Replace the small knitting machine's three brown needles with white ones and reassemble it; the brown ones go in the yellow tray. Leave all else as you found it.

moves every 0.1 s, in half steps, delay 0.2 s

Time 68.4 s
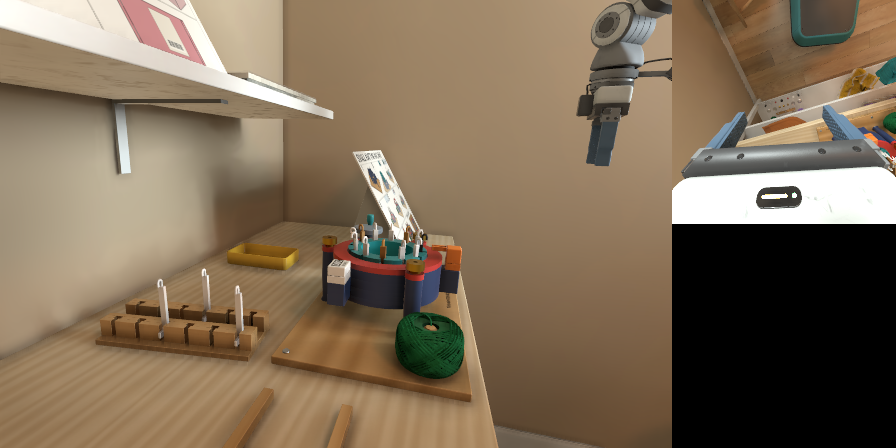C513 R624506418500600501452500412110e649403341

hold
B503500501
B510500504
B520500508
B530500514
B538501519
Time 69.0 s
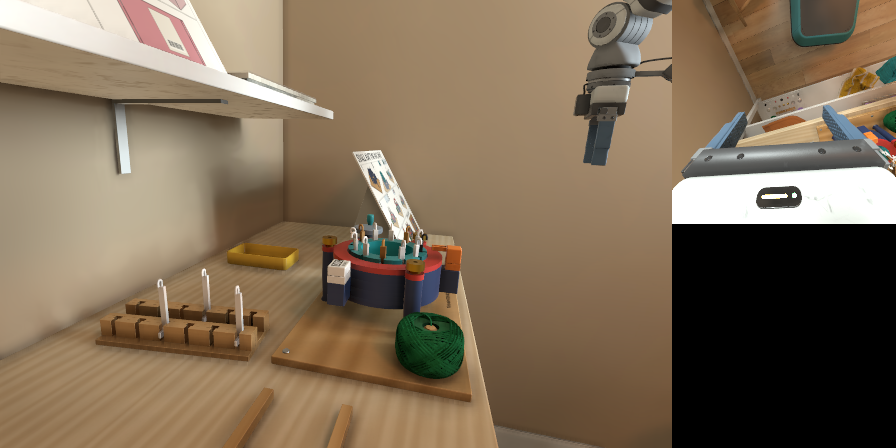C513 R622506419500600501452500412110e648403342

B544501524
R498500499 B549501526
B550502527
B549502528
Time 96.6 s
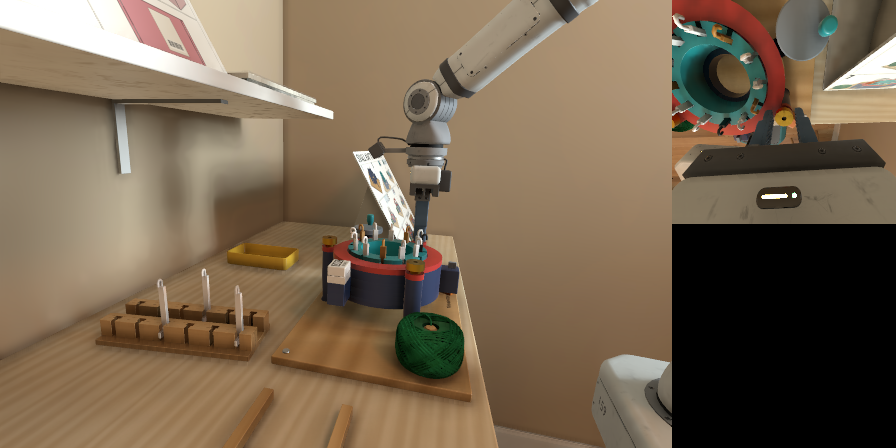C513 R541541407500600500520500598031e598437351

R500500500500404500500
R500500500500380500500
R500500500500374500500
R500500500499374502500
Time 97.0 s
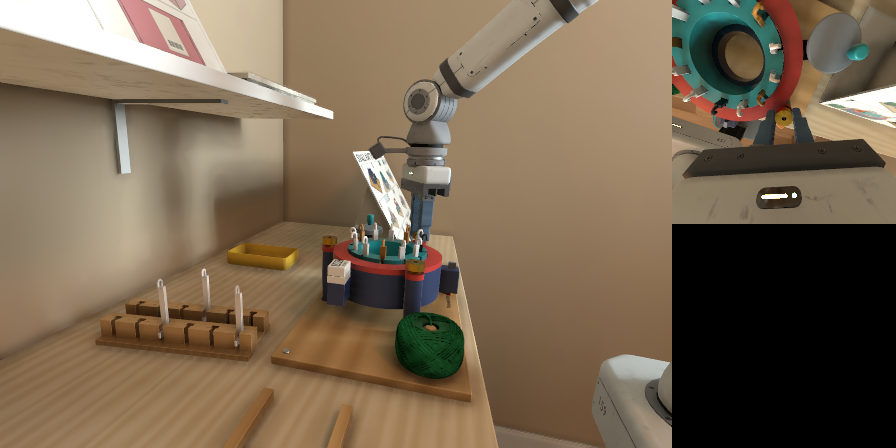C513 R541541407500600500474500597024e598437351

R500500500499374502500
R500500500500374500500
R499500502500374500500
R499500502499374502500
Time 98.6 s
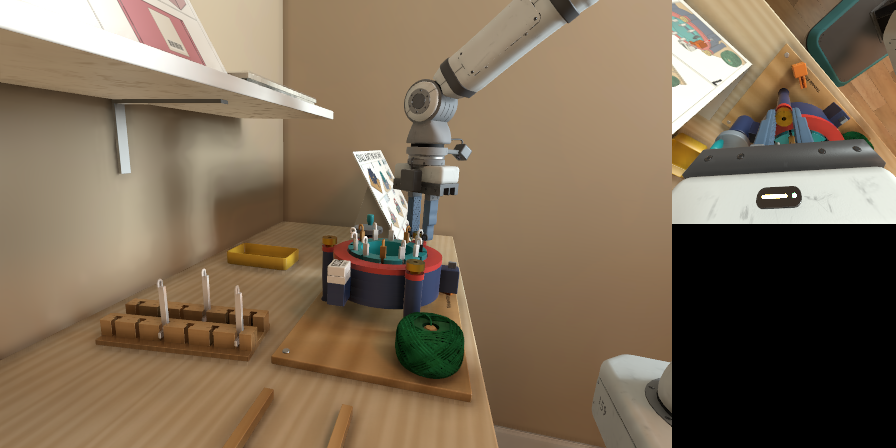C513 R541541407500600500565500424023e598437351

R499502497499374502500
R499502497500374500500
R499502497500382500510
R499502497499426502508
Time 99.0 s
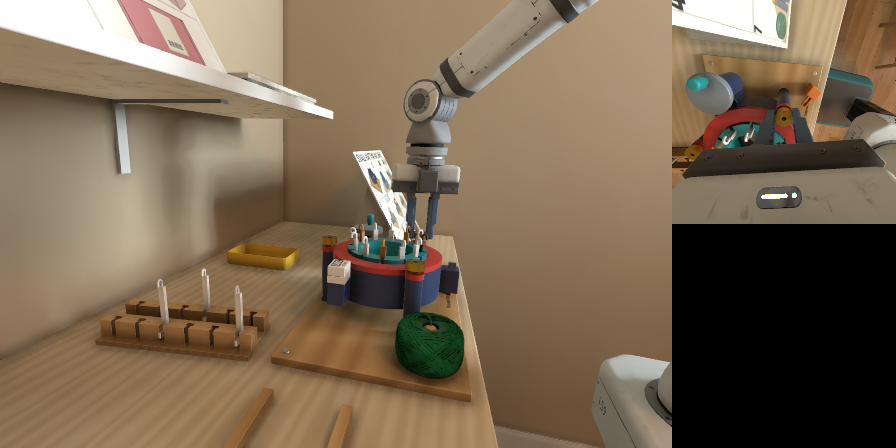C513 R541541407500600500600500492023e598437351

R501502498499484502500
R500500500500550500500
R500500500498598499500
R500500500498620499500
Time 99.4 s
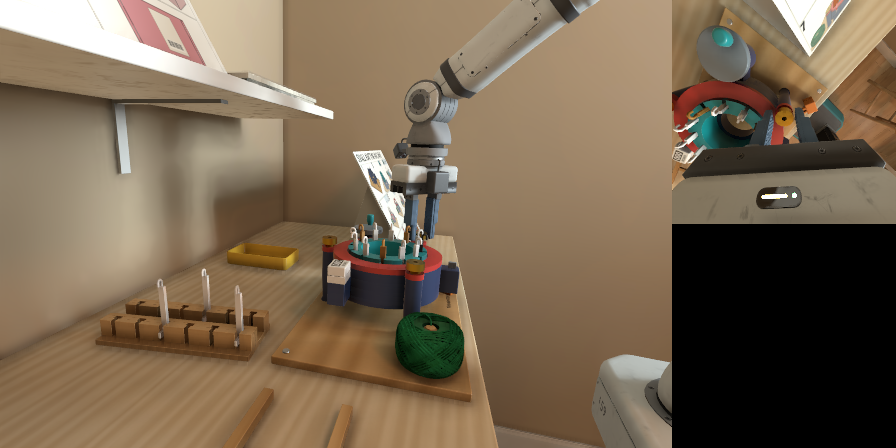C513 R541542407500600500592500540031e598437350

R500500500500624500500
R500498500501626498500
R501500498500626500500
R500500500500626500500
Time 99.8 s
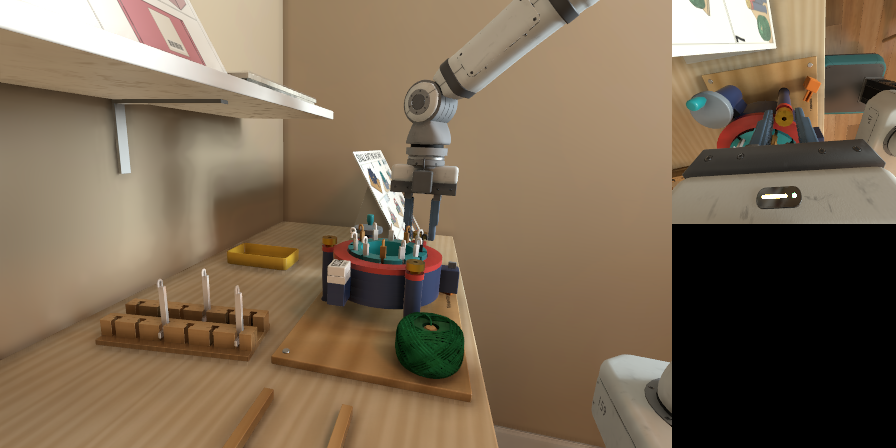C513 R541541407500600500591500458031e598437351

R500500500500626500500
R500500500498626499500
R500500500498624499500
R500498500500624500500
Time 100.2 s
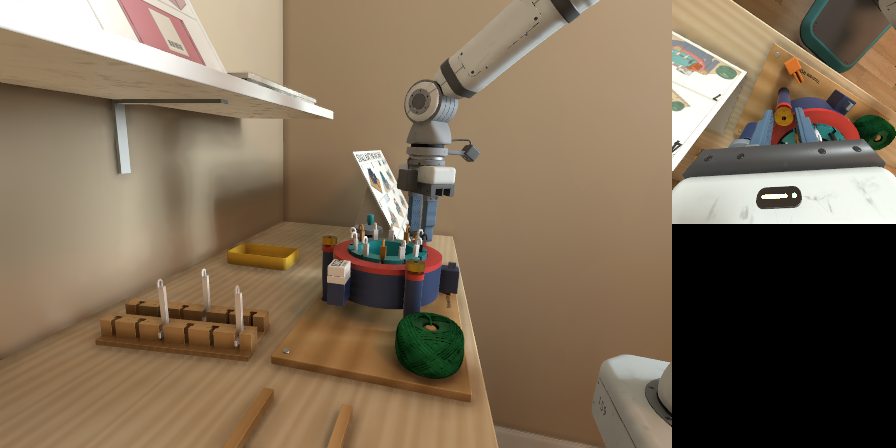C513 R541541406499600500523500403031e598437350

R500500500500626500500
R500500500500626500500
R500500500498626499500
R500500500500626500500
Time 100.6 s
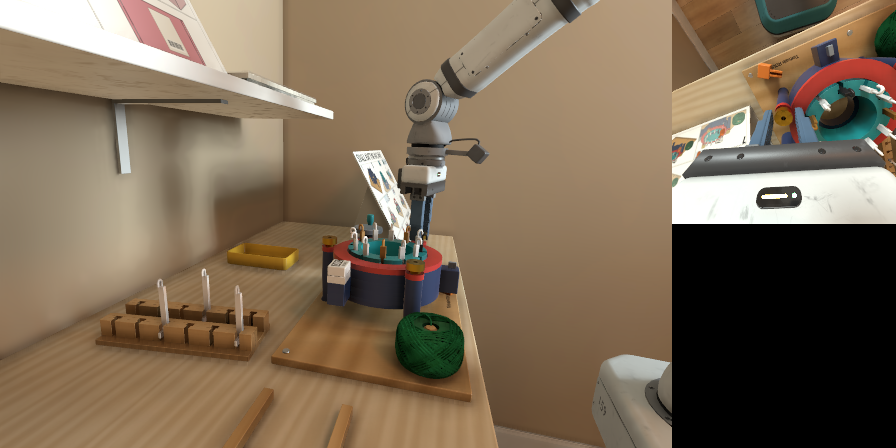C513 R541541406499600500439499421031e598437350

R500500500500626500500
R500500500500626500500
R500498500498626499500
R500500500498624499500
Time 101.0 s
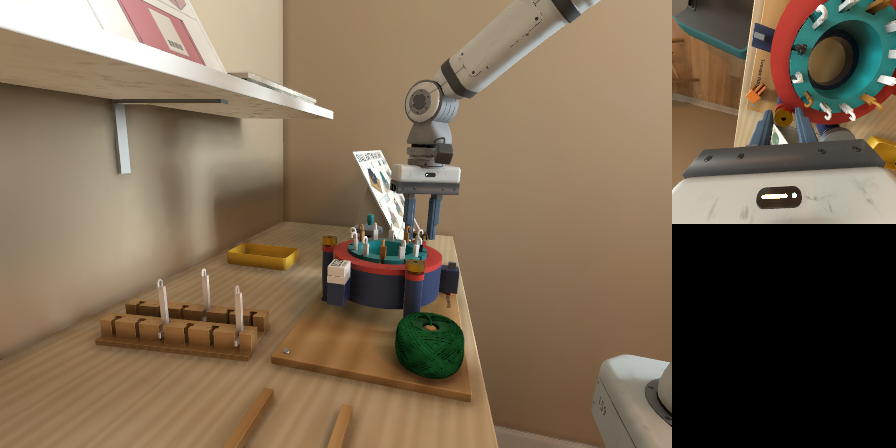C513 R541541407499600501400499498031e598437350

R500500500500624500500
R500500500500626500500
R500498500500626500500
R502500501500626500500
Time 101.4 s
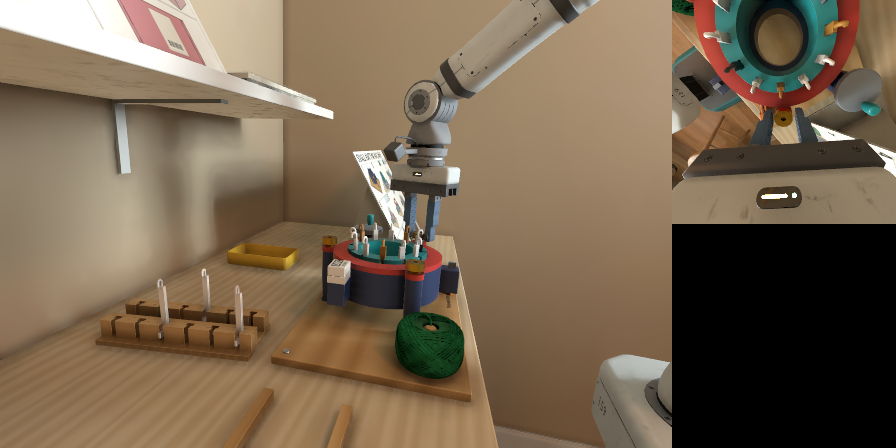C513 R541542407499600500436499577031e598437350

R500500500500618500500
R501500498500576500500
R500500500500530500500
hold
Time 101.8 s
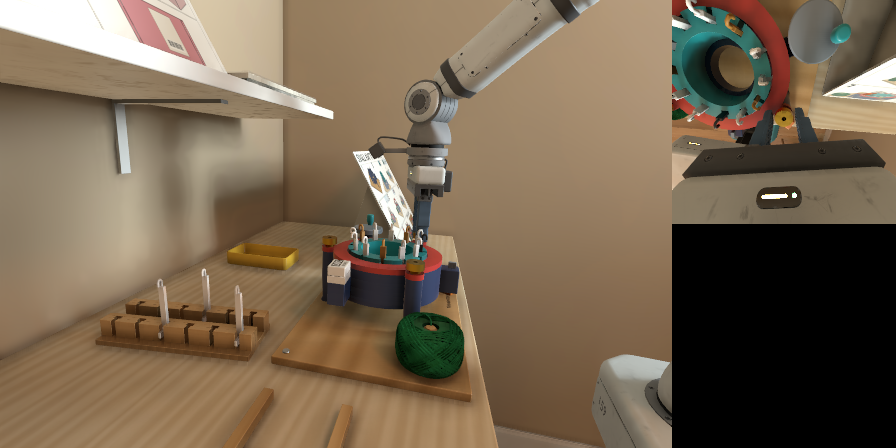C513 R541541407499600500515500599031e598437350

hold
R500498500500496500469
R500498500500486500500
R500500500500446500500
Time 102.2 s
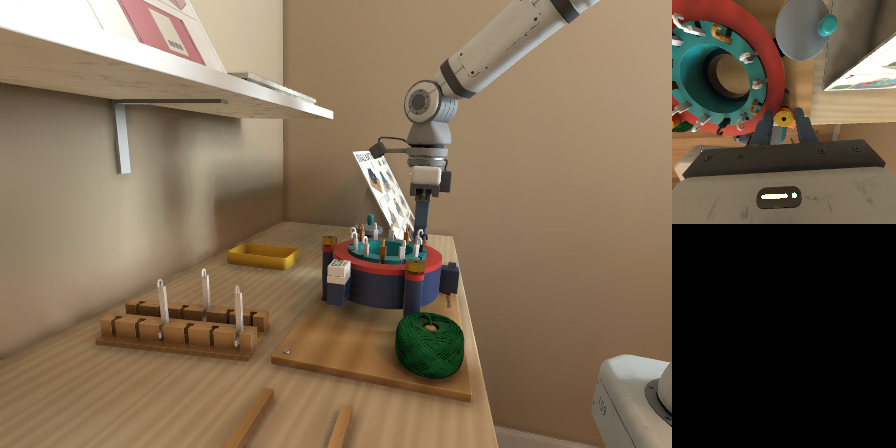C513 R541542407499600500520500598031e598437350

R500500500500404500500
R500500500500380500500
R500500500500374500500
R500500500500374500500
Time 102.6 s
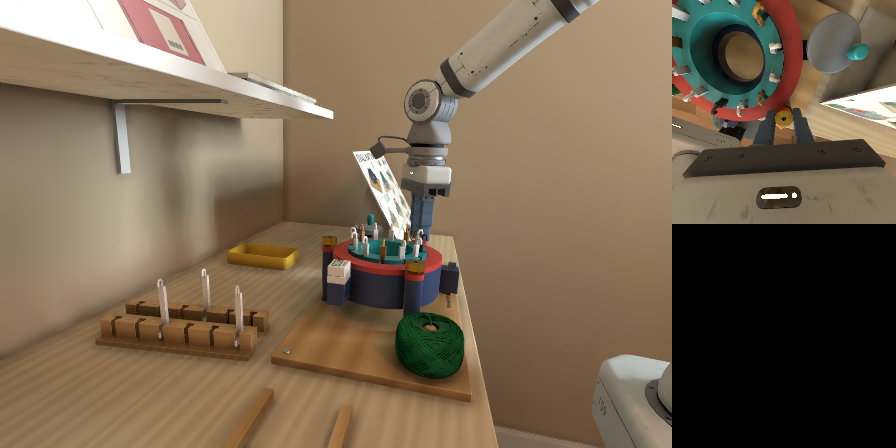C513 R541541407500600500474500597024e598437350

R500500500500374500500
R500500500502374501500
R500500500500374500500
R500500500500374500500
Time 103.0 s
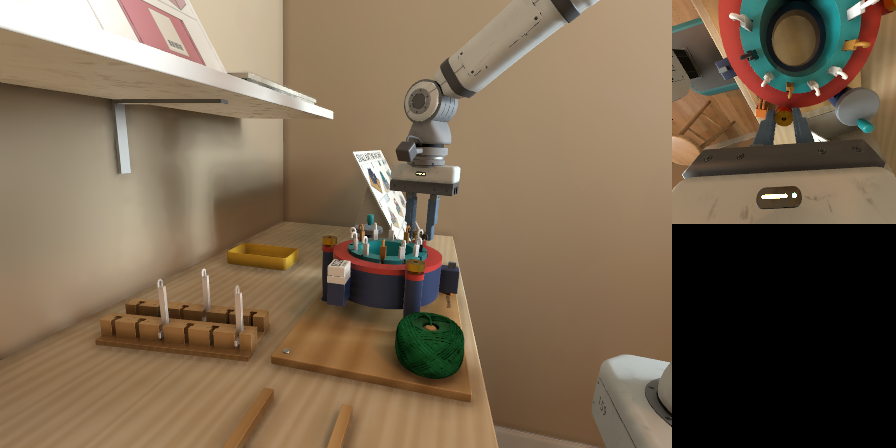C513 R541541406500600500408499540024e598437350

R500500500499374502500
R500500500499374502500
R500500500500376500500
R498500499499376502500
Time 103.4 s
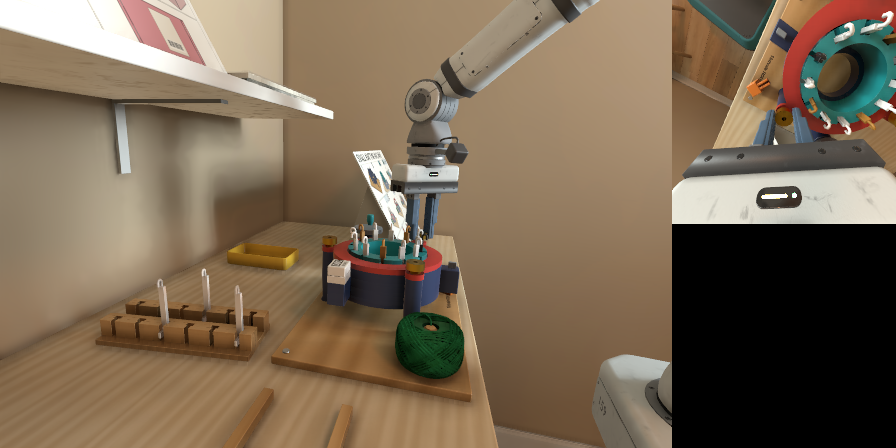C513 R541541406499600500412500453024e598437350

R498500499499374502500
R498500499500374500500
R498500499500374500500
R498500499499374502500
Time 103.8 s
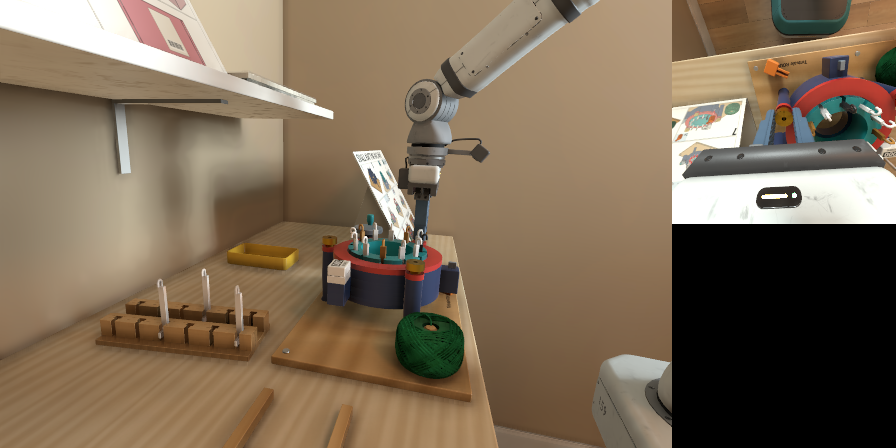C513 R541541407500600500481500402024e598437350

R498500499499374502500
R498500499500374500500
R498500499500374500500
R498500499500374500500
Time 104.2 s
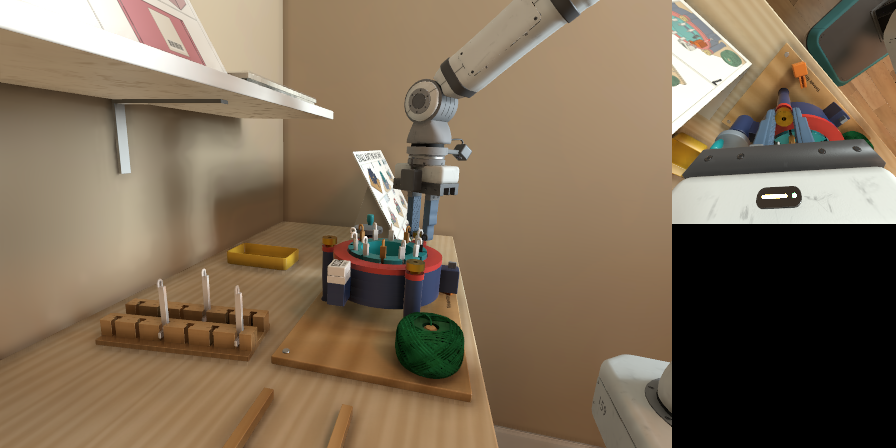C513 R541541407500600500565500424024e598437350

R498500499500374500500
R498500499499374502500
R499500497499384502510
R501500498500428500507
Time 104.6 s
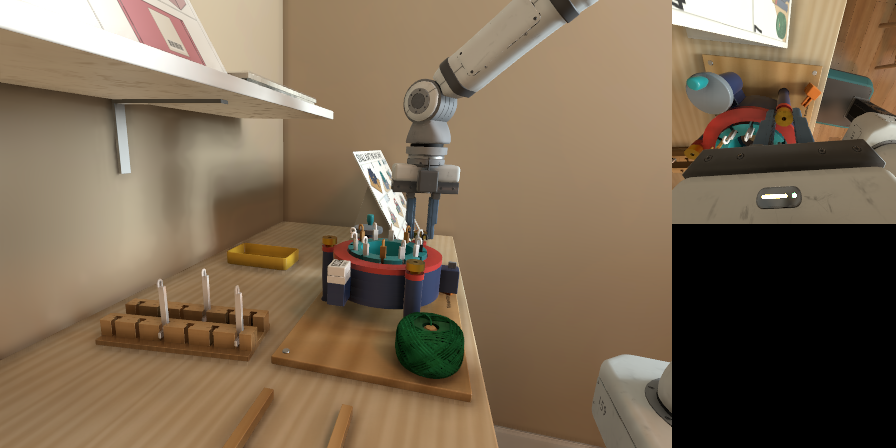C513 R541541407500600500600500503024e598437350

R500500500500482500500
R500500500500546500500
R500500500500592500500
R500498500500614500500
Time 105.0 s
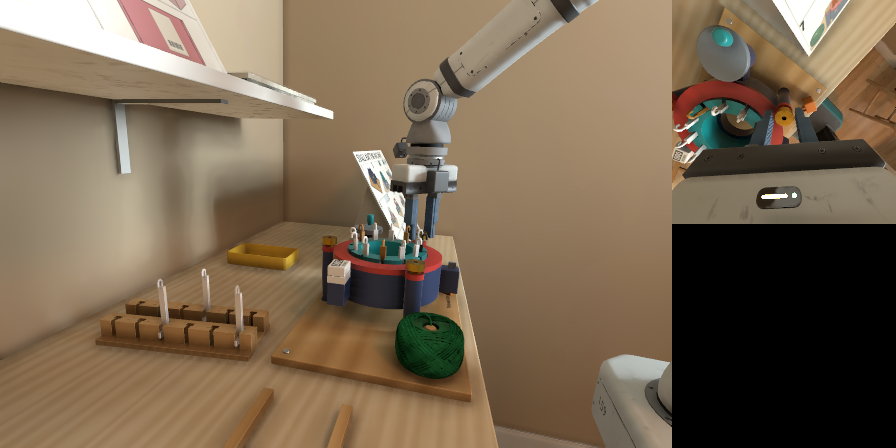C513 R541541407500600500592500540031e598437350

R500498500500620500500
R500500500500620500500
R500500500500620500500
R500500500500618500500
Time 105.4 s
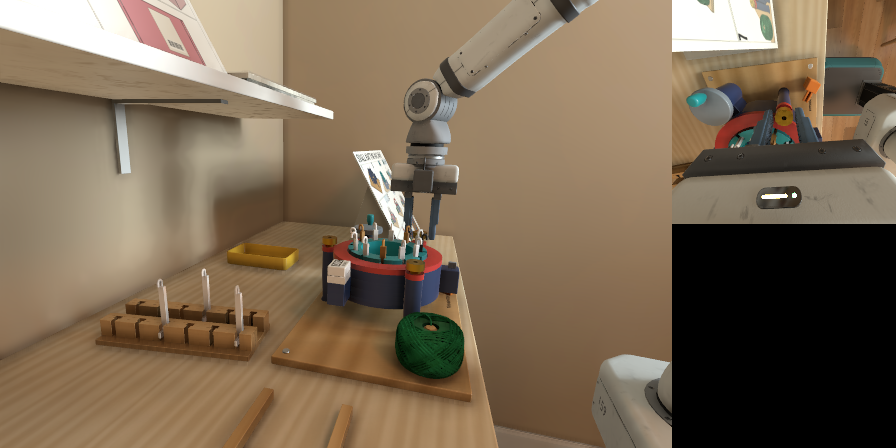C513 R541541406500600500592500462031e598437350

R500500500500618500500
R500500500500618500500
R500500500500620500500
R500500500498620499500
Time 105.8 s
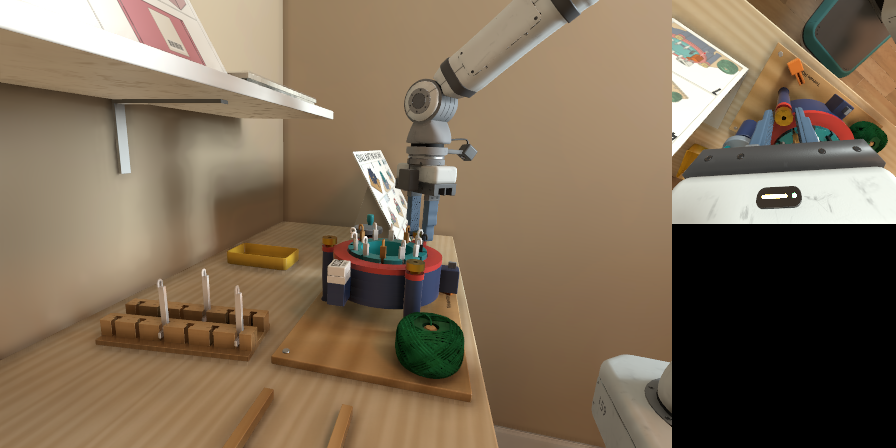C513 R541541406499600500533500405031e598437350

R500500500498620499500
R500500500500618500500
R500498500500618500500
R500498500500618500500
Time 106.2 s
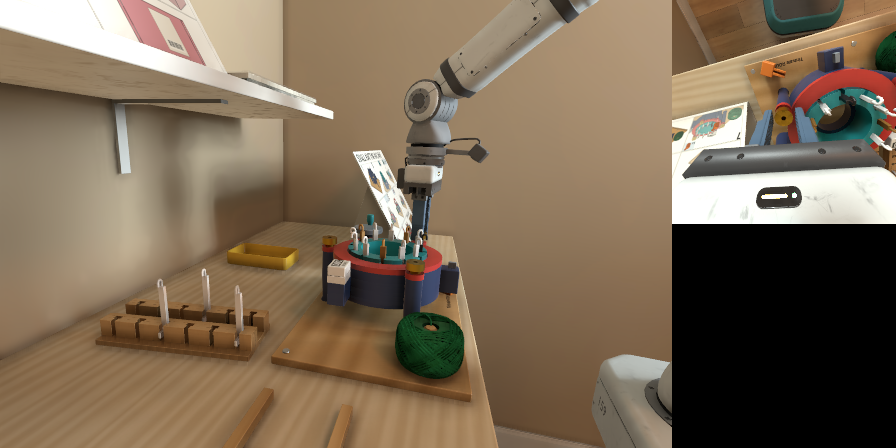C513 R541541407499600500450499413031e598437351

R500500500500620500500
R500500500500620500500
R500500500500620500500
R500500500500618500500
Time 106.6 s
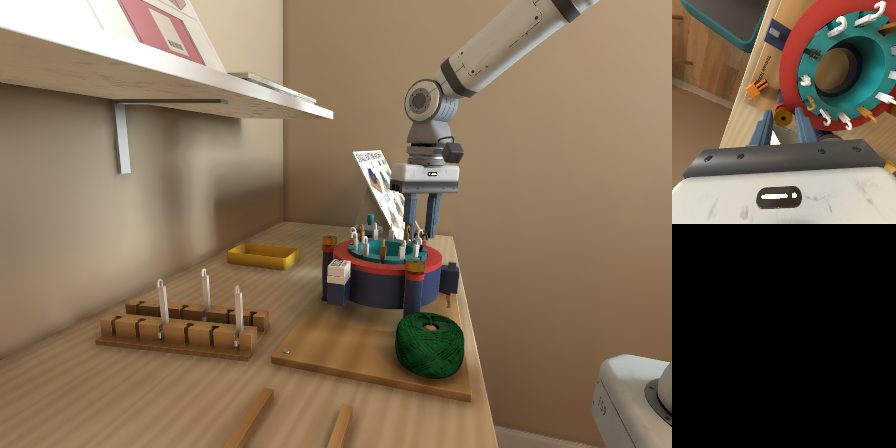C513 R541541406499600500402499480031e598437350

R500500500500618500500
R500498500500620500500
R502500501498612499500
R500500500500572500500
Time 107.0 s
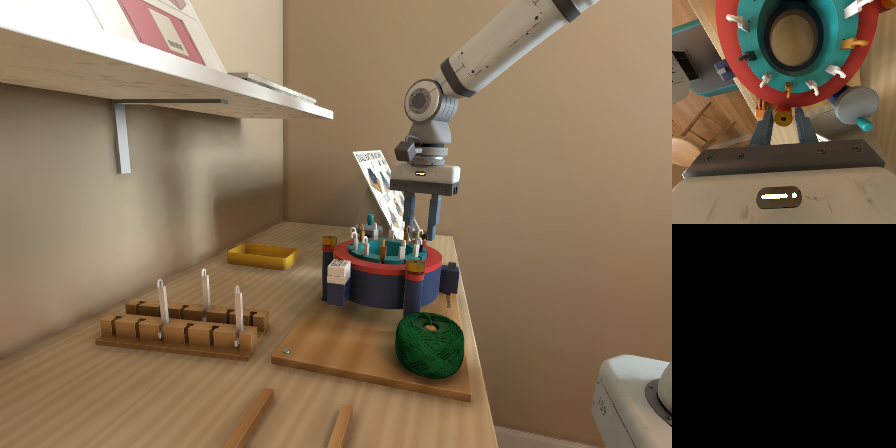C513 R541541407499600501420499560031e598437350

R500500500500528500500
hold
hold
R500500500500496500469
